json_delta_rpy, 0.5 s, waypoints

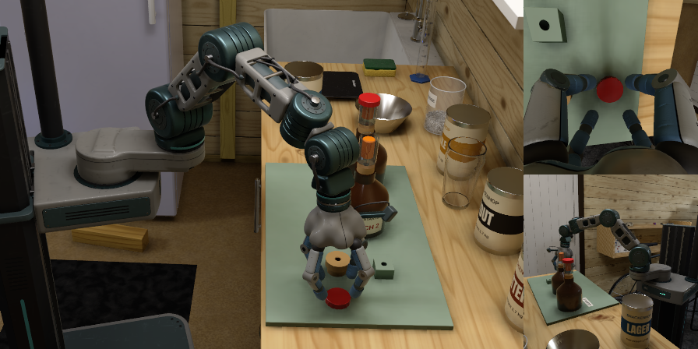R 437 -493 58, 7 -15 -99, -86 -50 2, 63, tips 0 -41 157, 41 0 158, 0 41 158, -41 0 157. Base. Camera 31 -1419 938, 22 81 -55, 97 -25 3

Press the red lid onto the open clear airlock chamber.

{"arm": {"position": {"x": 3.3, "y": -4.8, "z": -28.8}, "rotation": {"roll": 8.6, "pitch": 3.7, "yaw": 0.3}, "grip": 0.40, "thumb": {"thumb_x": 0.0, "thumb_y": -0.2, "thumb_z": 0.0}, "index": {"index_x": -0.4, "index_y": 0.0, "index_z": 0.1}, "middle": {"middle_x": 0.0, "middle_y": 0.4, "middle_z": 0.1}, "ring": {"ring_x": -0.3, "ring_y": 0.0, "ring_z": 0.1}}}
